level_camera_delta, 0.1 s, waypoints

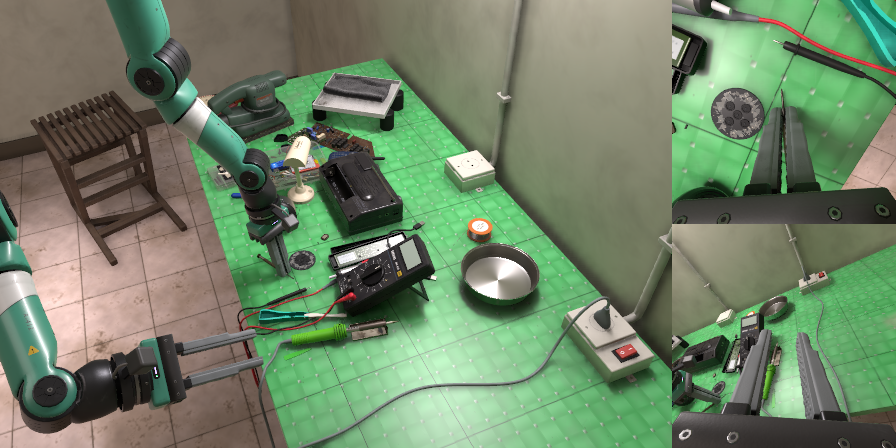R -151 662 480, 85 27 45, 27 50 -82, 26. L -159 910 857, 13 98 -11, -65 0 -76, 4. Base. Camera 923, -4 68 74, 100 5 0

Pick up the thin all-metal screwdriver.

R500500500500500500500 L505495500500500500496 B500500500
